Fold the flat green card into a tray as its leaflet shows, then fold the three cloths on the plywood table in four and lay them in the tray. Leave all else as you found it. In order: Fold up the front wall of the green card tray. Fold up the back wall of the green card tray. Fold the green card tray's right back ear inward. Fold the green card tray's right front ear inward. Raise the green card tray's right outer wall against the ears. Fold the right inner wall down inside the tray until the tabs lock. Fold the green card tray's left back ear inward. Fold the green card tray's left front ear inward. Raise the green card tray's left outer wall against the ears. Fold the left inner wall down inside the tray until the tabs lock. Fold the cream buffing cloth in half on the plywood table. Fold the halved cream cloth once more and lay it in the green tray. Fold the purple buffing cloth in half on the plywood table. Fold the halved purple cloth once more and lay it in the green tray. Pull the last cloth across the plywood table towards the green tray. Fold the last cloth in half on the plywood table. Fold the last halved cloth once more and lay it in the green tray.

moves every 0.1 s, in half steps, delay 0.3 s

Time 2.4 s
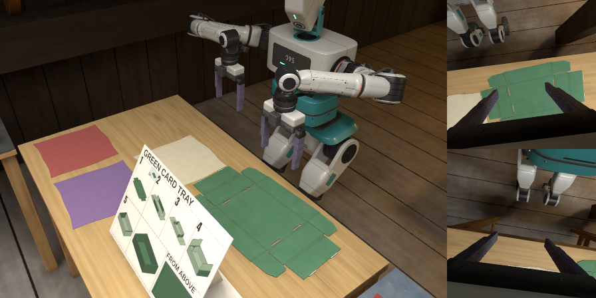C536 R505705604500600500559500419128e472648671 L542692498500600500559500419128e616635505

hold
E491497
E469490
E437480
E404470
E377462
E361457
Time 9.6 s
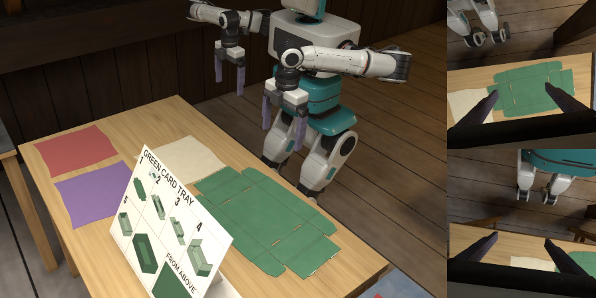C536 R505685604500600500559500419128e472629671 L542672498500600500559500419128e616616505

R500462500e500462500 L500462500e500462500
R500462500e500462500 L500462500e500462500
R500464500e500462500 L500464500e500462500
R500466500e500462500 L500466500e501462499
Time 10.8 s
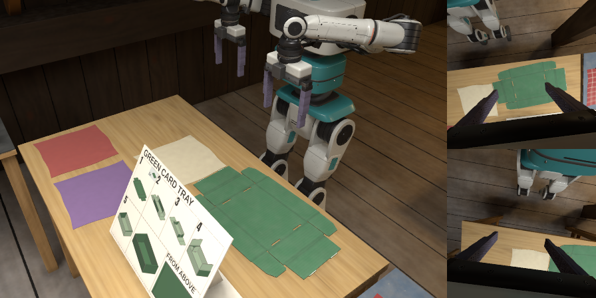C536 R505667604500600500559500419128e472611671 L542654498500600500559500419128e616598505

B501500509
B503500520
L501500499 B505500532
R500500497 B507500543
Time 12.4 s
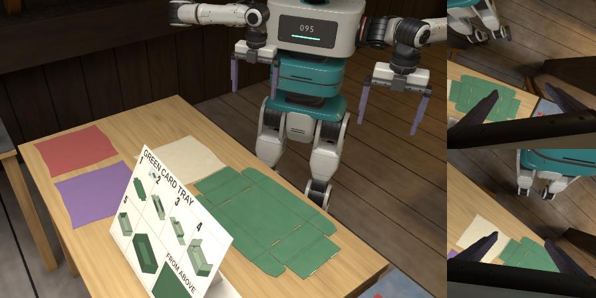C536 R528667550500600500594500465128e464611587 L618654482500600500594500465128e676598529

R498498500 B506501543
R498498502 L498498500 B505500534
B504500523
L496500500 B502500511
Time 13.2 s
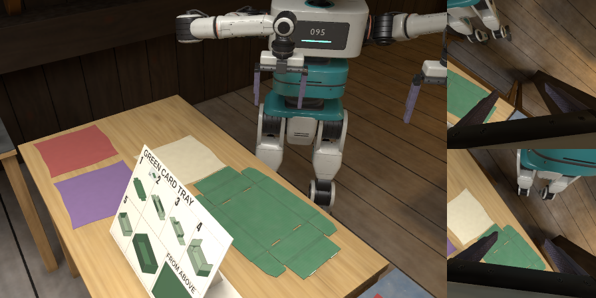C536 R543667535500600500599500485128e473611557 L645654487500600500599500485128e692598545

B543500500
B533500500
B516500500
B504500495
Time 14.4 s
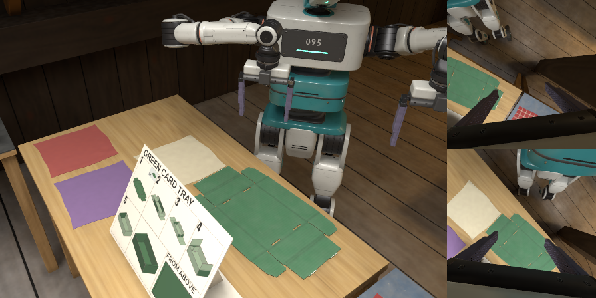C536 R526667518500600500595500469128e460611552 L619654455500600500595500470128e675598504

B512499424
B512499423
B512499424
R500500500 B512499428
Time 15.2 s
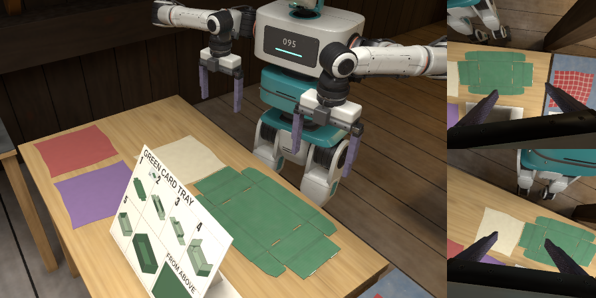C536 R493667540500600500573500431128e449611600 L550654443500600500573500431128e621598463

L502500499 B505500468
R502500499 L503500500 B503500479
L504500499 B501500490
hold
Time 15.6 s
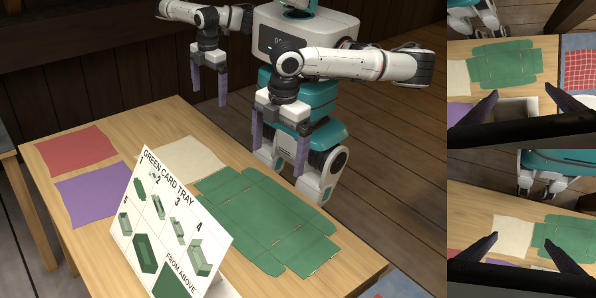C536 R486667550500600500563500422128e450611615 L528654445500600500563500422128e602598456

hold
hold
L500500500
hold
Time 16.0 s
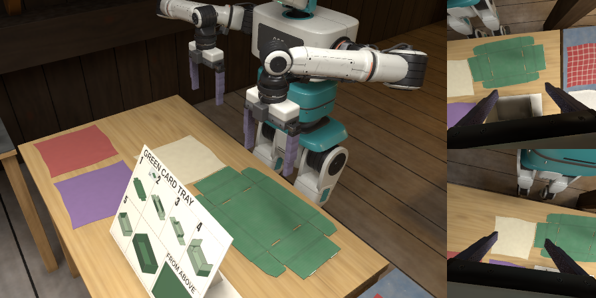C536 R485667551500600500561500421128e450611616 L526654446500600500561500421128e600598455

hold
E503495
E513477
E526454
E533443
E527453
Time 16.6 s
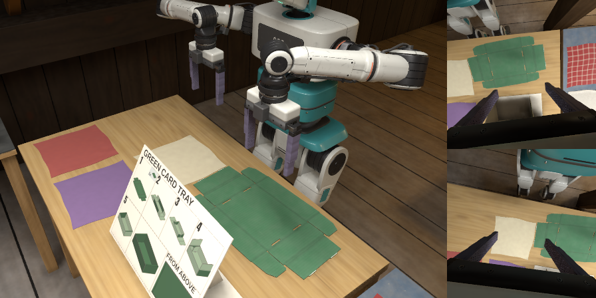C536 R485667551500600500561500421128e450611616 L526654446500600500561500421128e600598455

hold
hold
hold
hold
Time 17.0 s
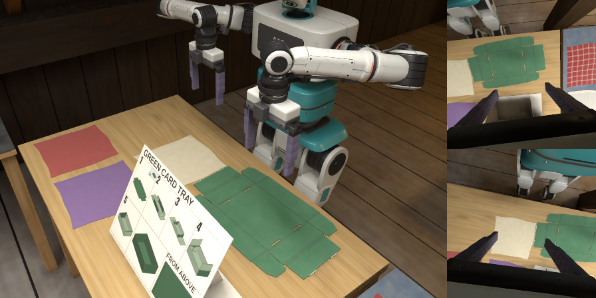C536 R485667551500600500561500421128e450611616 L526654446500600500561500421128e600598455

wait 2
L494500499500492500500
L492500498501484502500
L486498497501476502500
L482498495499468503500
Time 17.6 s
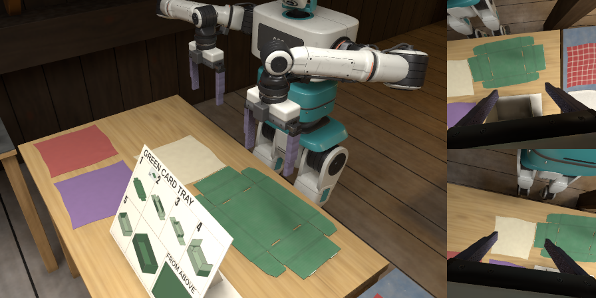C536 R485667551500600500561500421128e450611616 L526654446500600500562500421128e600598455

L481498496499464503500
L482498495499464503500
L481498496501466502500
L480500494502466503500
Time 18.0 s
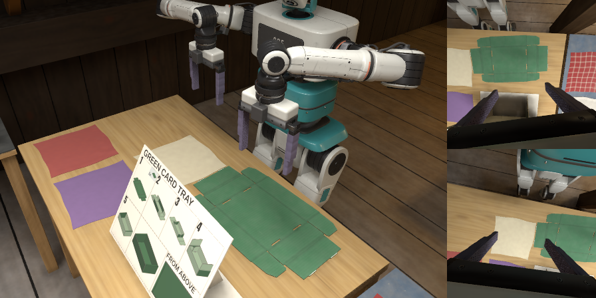C536 R485667551500600500561500421128e450611616 L522654445498600500579501439128e597597456

L480500494500464504500
L481498493499464503500e490488506
L482496495499466503500
L482496495499466503500
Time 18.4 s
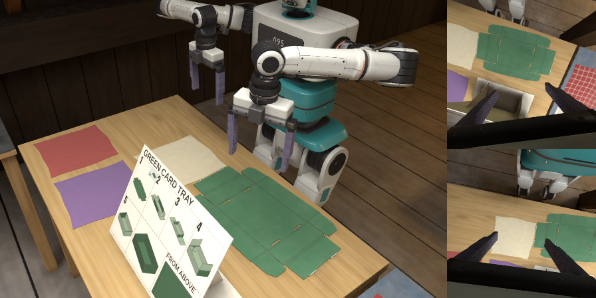C536 R485667551500600500561500421128e450611616 L519654444496600500591503459128e594597456

L480498494499466503500
L480500494499464503500
L481498493500464504500
L482498495502466503500
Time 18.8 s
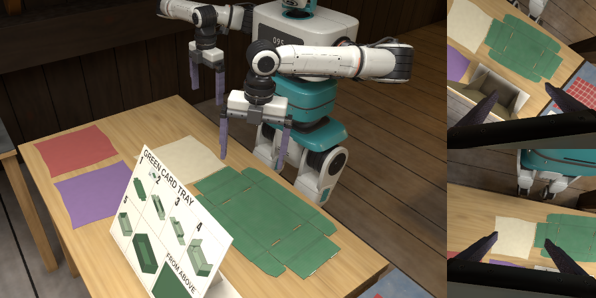C536 R485667551500600500561500421128e450611616 L515653442495600499599505484128e591595457

L482498495501466502500
L480498494499466503500
L480498494499466503500
L482498495499464503500
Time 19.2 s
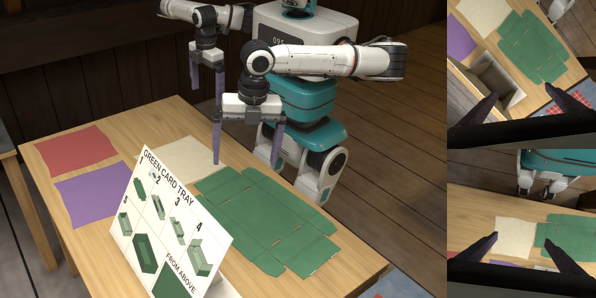C536 R485667551500600500561500421128e450611616 L510653441493600498599507512128e588594458

L482498495499464503500
L481498493500466504500e484490508
L481498493500466504500
L481498493500466504500
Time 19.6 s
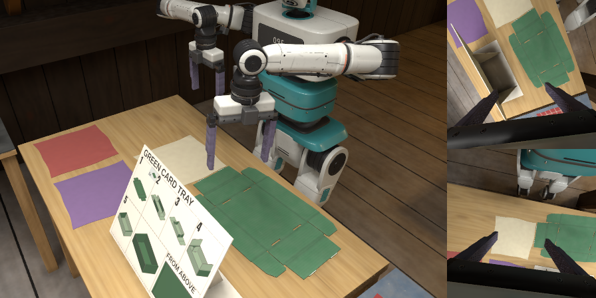C536 R485667551500600500561500421128e450611616 L506652440492600495592509538128e584593459

L481500496502466503500
L479502497502466503500
L478502495503464505500
L478502495503466505500
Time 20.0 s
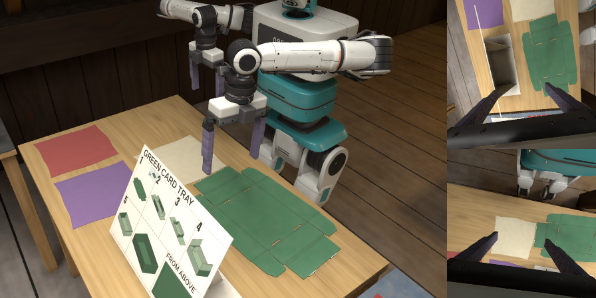C536 R485667551500600500561500421128e450611616 L502652438491599494579511561128e580592461

L480502494503466505500
L480502494503466505500
L480502494503466505500
L480502494503466505500
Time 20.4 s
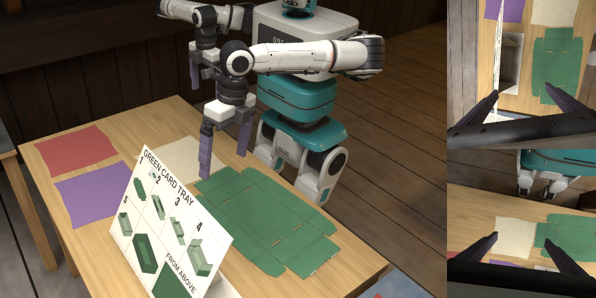C536 R485667551500600500561500421128e450611616 L497652437489599494559511580128e576592462

L478502495503466505500
L478502495503464505500
L478502495503464505500
L480500494503466505500
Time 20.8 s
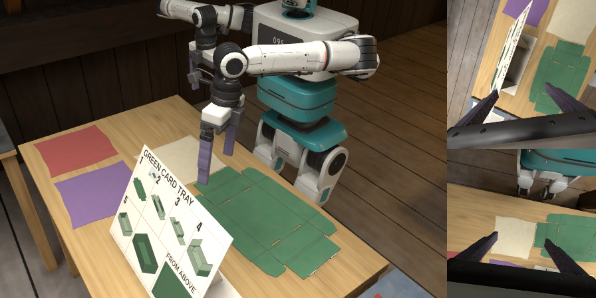C536 R485667551500600500561500421128e450611616 L493653436488599494536511593128e572593463

L479500492503466505500e481496512
L479502492502466506500
L478502495502466506500
L480502494503466505500
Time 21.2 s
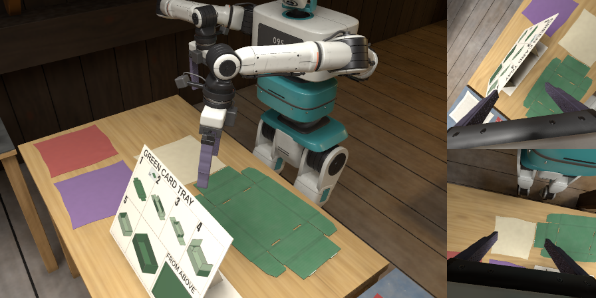C536 R485667551500600500561500421128e450611616 L488653435486599493509509599128e568593465

L480502494503466505500
L480502494503466505500
L480502494503466505500
L478502495503466505500
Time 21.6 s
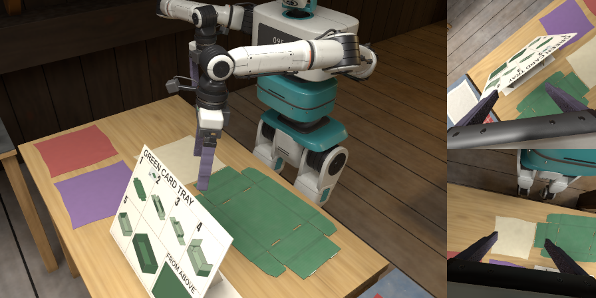C536 R485667551500600500561500421128e450611616 L483653433484598491482506598128e564594467

L480502494503466505500
L480502494502466503500
L482500495502472503500
L489500498502482503500
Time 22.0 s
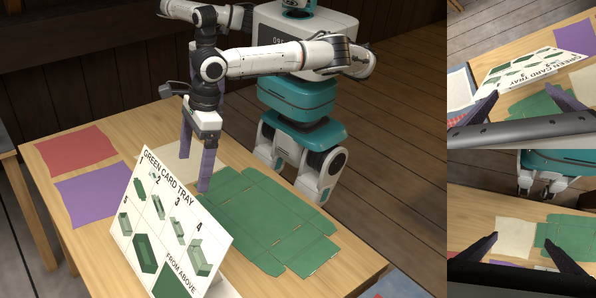C536 R485667551500600500561500421128e450611616 L479654432483598489457502590128e558595469

L494500499501490502500
L499500498
hold
hold
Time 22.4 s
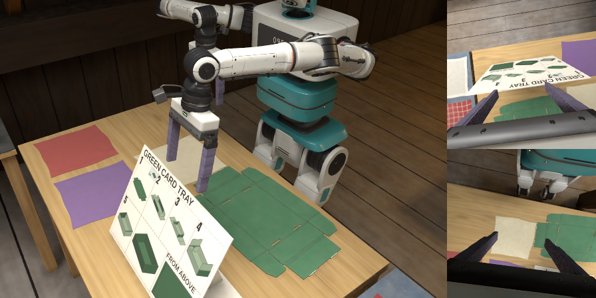C536 R485667551500600500561500421128e450611616 L476654431483598488441500581128e555597471

R505508490499500498460 L509502504500494500500
R510516479496500498460 L521504510502486499500
R516524466495500496460 L534506516506478498500
R520530457492500495500 L542508521508472497500e541488479
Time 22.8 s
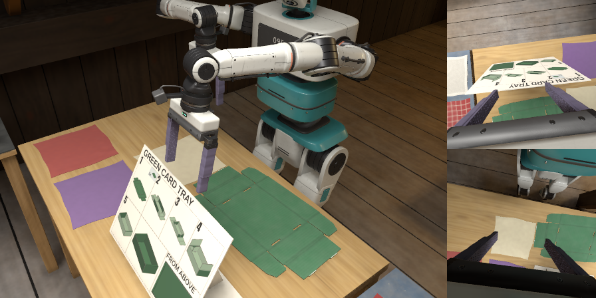C536 R485668550500600500561500421128e450611616 L476654432483598488439500579128e556596471

R525532453491498494460 L544510524508470497500
R524532452491498494460 L545510526508470497500
R522532453491500494460 L545510526508470497500
R523532455491500494460 L544514524508470497500
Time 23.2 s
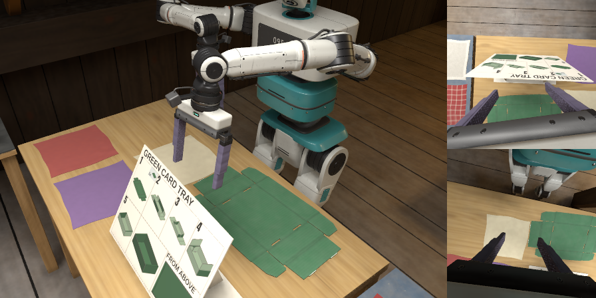C536 R490674542504600495561494421088e450615610 L485656436487599489425497566128e565593467

R523534455491500494460 L543518523510468496500
R523534455491500494460 L543522523510468496500e536508482
R522532453491500494460 L539526520508470497500e535512480
R522530453492498495464 L534532516506470498500
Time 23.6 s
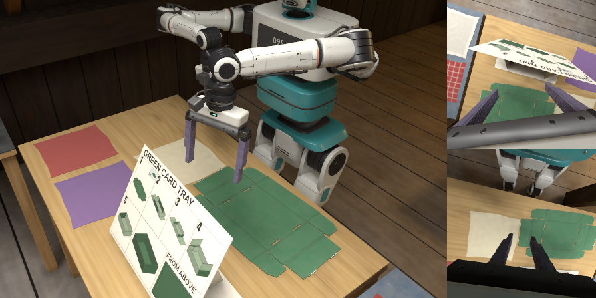C536 R495681531509599489561486422048e451620603 L494659442491599492411495546128e574590464

R522532453492498495500 L528536515505470497500
R523534455491500494500 L525540513505468497500e514516489
R523532455491500494500 L524544511503468498500e514524484
R522530453491500494500 L523546509503468498500e515522486
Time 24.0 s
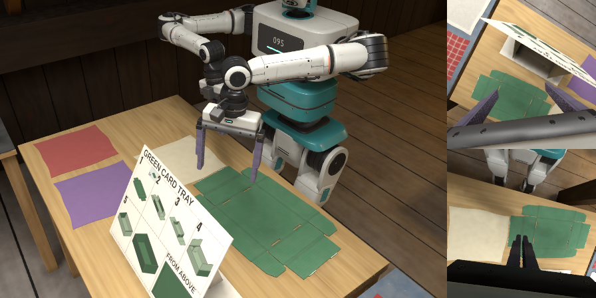C536 R500688521513598484561479424001e453626596 L502666445494600495403495524128e580592461

R524532452491500494500 L521548510503470498500
R523532455490498495500 L520552509503470498500e507522489
R523532455489498493500 L520554509505468497500e508530486
R522532453490500492500 L520552509503468498500e509528487
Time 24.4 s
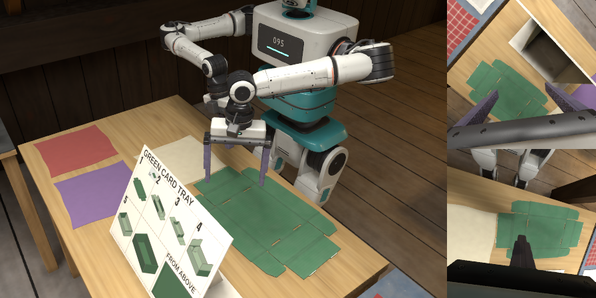C536 R505695511518596479560472425000e455632590 L507676448496600496400496500128e583596458

R523534455490500492500 L518552510503470498500
R524532456490500492500 L517552508503470498500e504526491
R523532455490500492500 L516550506503468498500e505530490
R522534456490500495500 L516548506503468498500e501532490
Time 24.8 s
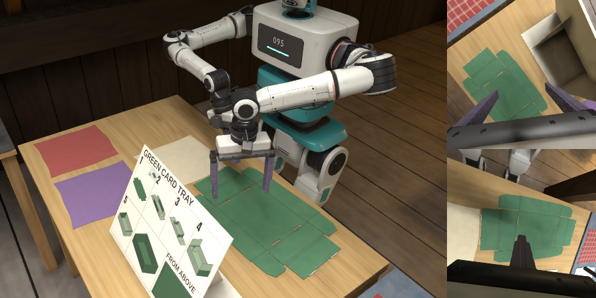C536 R510703501524593472559463428000e459638586 L511688450499600498403499476128e585602455

R524536459492500495500 L513552506503472498500e498524494
R522538460495500496500 L511558507502476499500
R523540462496500498500 L510566505501482497500
R522542464496500498500 L508574502501484497500e491540494
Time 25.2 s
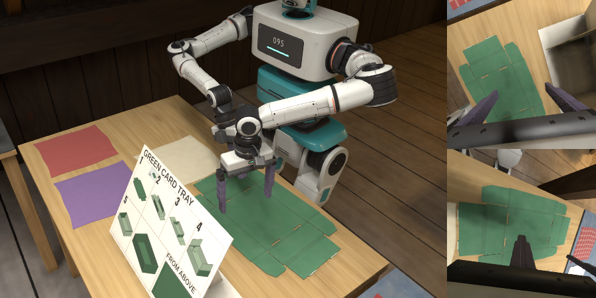C536 R516710491528590466557456431000e463645581 L514699451501600501411501454128e585608453

R522544467493500497500 L503578501502484499500e493554493
R522544472493500497500 L500576500500484500500e486546497
R519536478496500498500 L500562500500488500500
R512524485496500498500 L500544500500492500500
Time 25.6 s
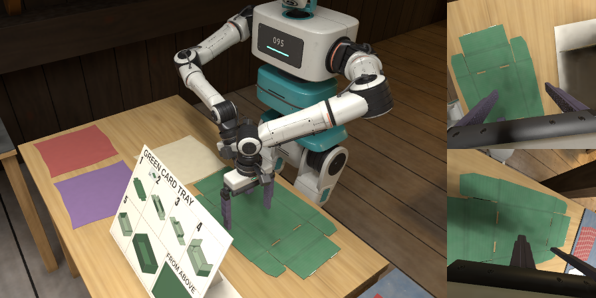C536 R520720483530588464556453432000e469651575 L516715452502600502418503442128e583617452

R506512491 L500524500500496500500
R501504497 L500506500500498500500
hold
hold
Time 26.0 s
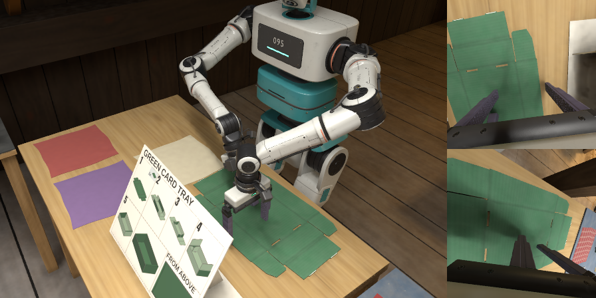C536 R524726479532587462555450433000e473655573 L516725452503600502423503437128e580622452

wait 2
R500504500
R500510500
R500512500
R500510500
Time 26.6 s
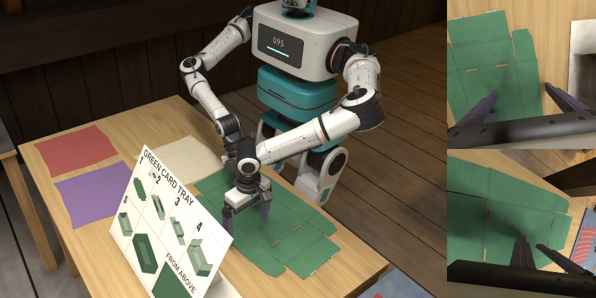C536 R524726479532587461555450433000e473655574 L516725452502600502423503436128e581622452

R500506500
R500504500
R500504500
R500506500
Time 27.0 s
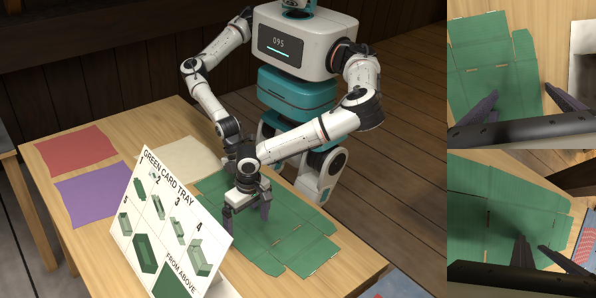C536 R524728479532587461555450434000e473656574 L516725452502600502423503436128e581622452

hold
R500504500
hold
R500504500
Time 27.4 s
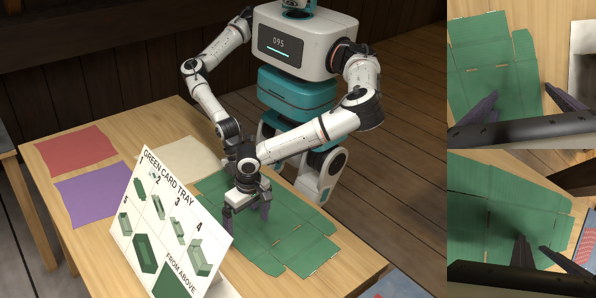C536 R524729479532587462555450433000e474657574 L516725452502600502423503436128e581622452

R500506500
R500508500
hold
R500510500
hold
R500512500
R500514500
R500500500
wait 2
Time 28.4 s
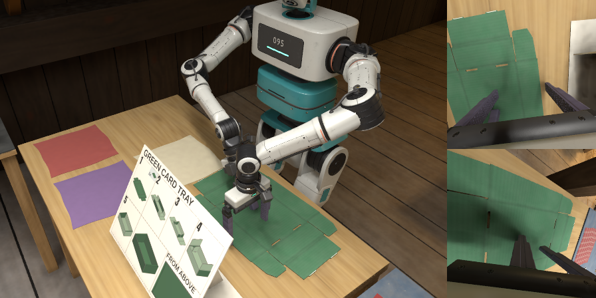C536 R524729479532586461555450434000e474657574 L516725452502600502423503436128e580622452

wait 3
R500506500
R500510500
R500514500
R500516500
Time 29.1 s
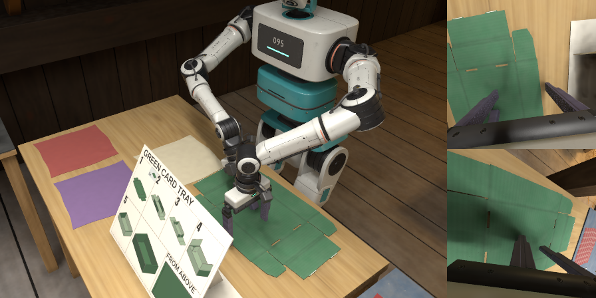C536 R524729479532587461555450434000e474657574 L516725452502600502423503436128e581622452

R500516500
hold
R500516500
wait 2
L499506498
L499512498
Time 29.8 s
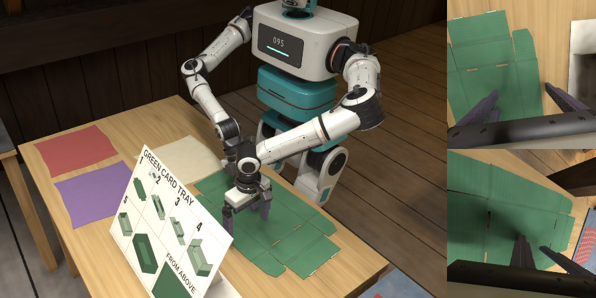C536 R524729479532586461555449434000e474657574 L516725452502600502423503436128e580622452

L499514498
L499512498
L501512497
L502512499
L500512500
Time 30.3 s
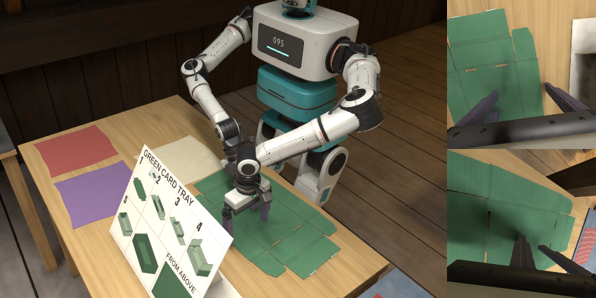C536 R524729479532586461555449434000e474657574 L516727452502600502423503436128e580623452

L499510498
L499506498
L499504498
L499504498
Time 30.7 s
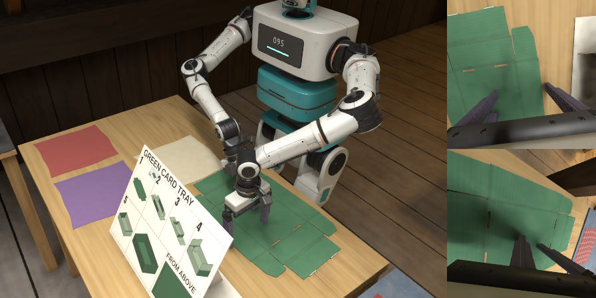C536 R524729479532586461555449434000e474657574 L516729452503600502423503436128e579624452

L499504498
L500504500
L500504500
L500504500
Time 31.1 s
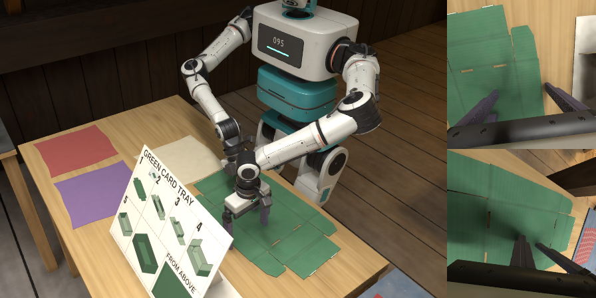C536 R524729479532586461555449434000e474657574 L516730452502600502423503436128e579625453

L499504498
L499504498
L499504498
hold
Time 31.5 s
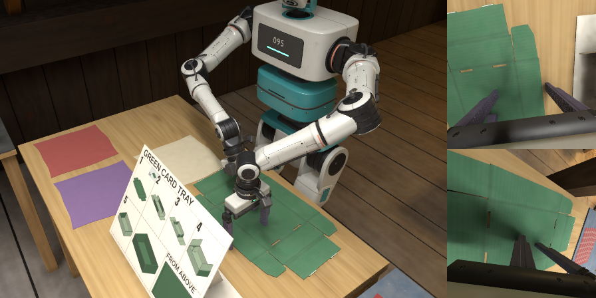C536 R524729479532586461555449434000e474657574 L516730452502600502423503436128e579625453

L500506500
R499502498500500500500 L499502498
hold
hold
hold
